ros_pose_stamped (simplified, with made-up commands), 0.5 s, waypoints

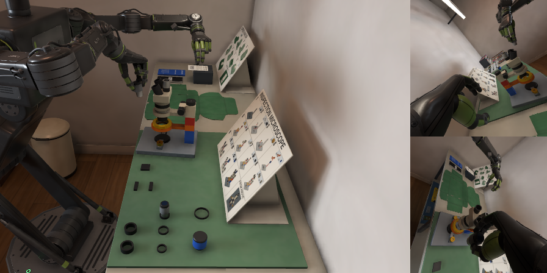R 360 56 305, 23 -2 -97, 34 94 6, 23, tips 15 28 124, 24 65 125, 6 65 125, -10 43 56, -22 42 51. L 505 434 276, 19 -47 -86, -32 80 -51, 51, tips 15 -14 124, 24 -80 125, 6 -80 125, -10 -41 66, -21 -39 59. Base. Camera 735 -935 778, -11 83 -54, 98 17 6
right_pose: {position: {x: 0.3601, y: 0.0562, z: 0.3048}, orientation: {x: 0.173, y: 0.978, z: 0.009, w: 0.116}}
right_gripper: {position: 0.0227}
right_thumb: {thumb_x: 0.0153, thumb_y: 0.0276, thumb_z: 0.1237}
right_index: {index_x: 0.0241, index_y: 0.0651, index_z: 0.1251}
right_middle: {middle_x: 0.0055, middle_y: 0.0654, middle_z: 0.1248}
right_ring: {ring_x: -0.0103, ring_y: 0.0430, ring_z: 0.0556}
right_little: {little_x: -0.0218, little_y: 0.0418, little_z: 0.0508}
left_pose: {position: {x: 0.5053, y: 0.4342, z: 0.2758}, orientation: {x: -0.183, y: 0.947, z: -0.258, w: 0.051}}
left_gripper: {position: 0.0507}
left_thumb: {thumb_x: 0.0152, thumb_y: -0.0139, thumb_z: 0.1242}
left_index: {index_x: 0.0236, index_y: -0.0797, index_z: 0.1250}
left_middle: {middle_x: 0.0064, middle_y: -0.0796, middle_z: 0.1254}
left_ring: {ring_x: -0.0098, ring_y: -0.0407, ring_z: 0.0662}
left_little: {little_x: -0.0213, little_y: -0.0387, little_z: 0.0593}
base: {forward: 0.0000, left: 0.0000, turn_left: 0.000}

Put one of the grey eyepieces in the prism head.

right_pose: {position: {x: 0.3554, y: 0.1759, z: 0.3369}, orientation: {x: 0.081, y: 0.975, z: 0.034, w: 0.202}}
right_gripper: {position: 0.0077}
right_thumb: {thumb_x: 0.0162, thumb_y: 0.0420, thumb_z: 0.1195}
right_index: {index_x: 0.0228, index_y: 0.0574, index_z: 0.1229}
right_middle: {middle_x: 0.0065, middle_y: 0.0584, middle_z: 0.1229}
right_ring: {ring_x: -0.0106, ring_y: 0.0434, ring_z: 0.0554}
right_little: {little_x: -0.0214, little_y: 0.0418, little_z: 0.0507}
left_pose: {position: {x: 0.5049, y: 0.4344, z: 0.2759}, orientation: {x: -0.183, y: 0.947, z: -0.257, w: 0.051}}
left_gripper: {position: 0.0508}
left_thumb: {thumb_x: 0.0152, thumb_y: -0.0140, thumb_z: 0.1243}
left_index: {index_x: 0.0237, index_y: -0.0795, index_z: 0.1250}
left_middle: {middle_x: 0.0064, middle_y: -0.0793, middle_z: 0.1254}
left_ring: {ring_x: -0.0098, ring_y: -0.0407, ring_z: 0.0664}
left_little: {little_x: -0.0206, little_y: -0.0388, little_z: 0.0589}
